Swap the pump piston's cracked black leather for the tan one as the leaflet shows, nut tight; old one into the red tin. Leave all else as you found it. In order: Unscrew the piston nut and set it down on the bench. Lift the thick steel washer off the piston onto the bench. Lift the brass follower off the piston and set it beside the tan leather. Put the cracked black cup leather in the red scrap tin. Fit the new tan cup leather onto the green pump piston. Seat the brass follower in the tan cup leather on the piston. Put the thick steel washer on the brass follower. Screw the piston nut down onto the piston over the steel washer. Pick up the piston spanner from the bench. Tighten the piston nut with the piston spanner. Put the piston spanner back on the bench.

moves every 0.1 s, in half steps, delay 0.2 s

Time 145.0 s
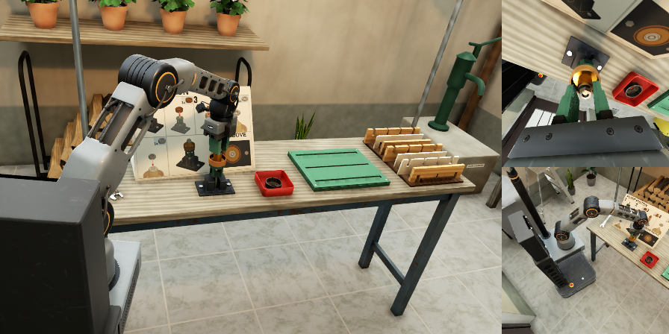C532 R500660524500600500540500592025e462583453

R500500500500388500500
R500500500499388498500
R500500500499388498500
R498500501500388500500
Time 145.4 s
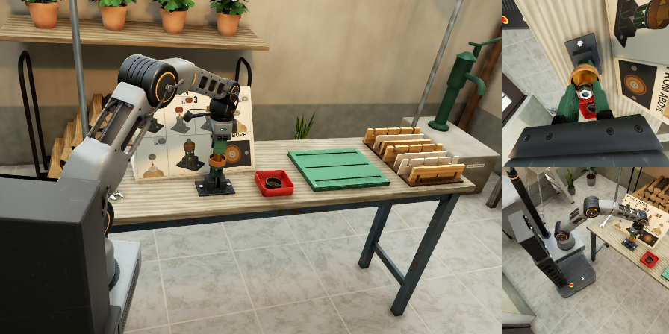C532 R500660524500600500469500595025e462583453

R500500500498388501500
R500500500500388500500
R500500500500388500500
R500500500500388500500
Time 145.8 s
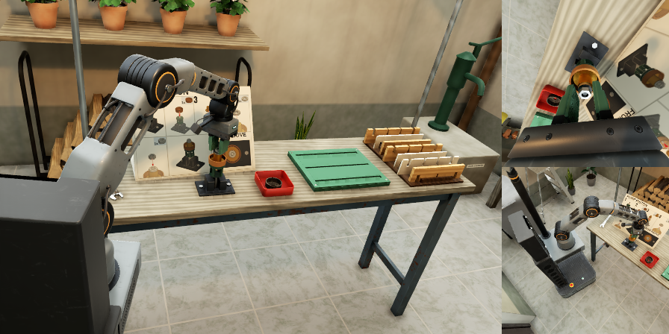C532 R500660524500600500405500532025e462583453

R500500500500386500500
R500500500500394500486
R500500500500428500500
R500500500500466500500
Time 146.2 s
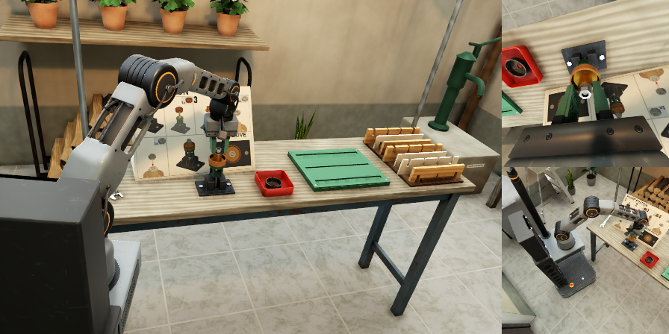C532 R500660524500600500412500452025e462583453

R500500500500488500500
R500500500500502500500
R500500500500544500500
R500500500500588500493
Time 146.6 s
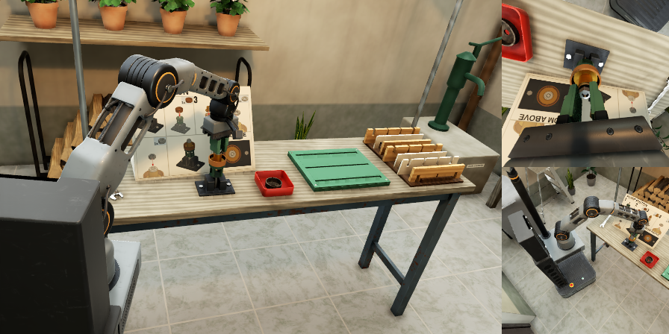C532 R500660524500600500427500432017e462584453

R500500500500610500500
R500500500500614500500
R500500500500614500500
R500500500500614500500
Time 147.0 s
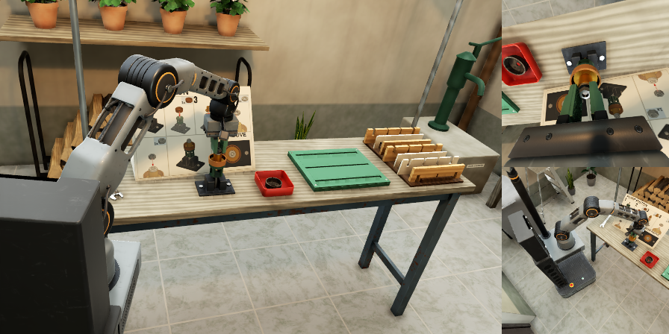C532 R500660524500600500402500478016e462584453

R500500500500614500500
R500500500500614500500
R500500500500614500500
R500500500500614500500
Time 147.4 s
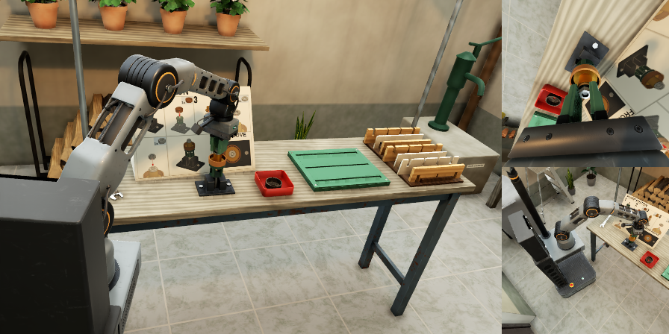C532 R500660524500600500418500558016e462584453

R500500500500614500500
R500500500500614500500
R500500500500614500500
R500500500500614500500
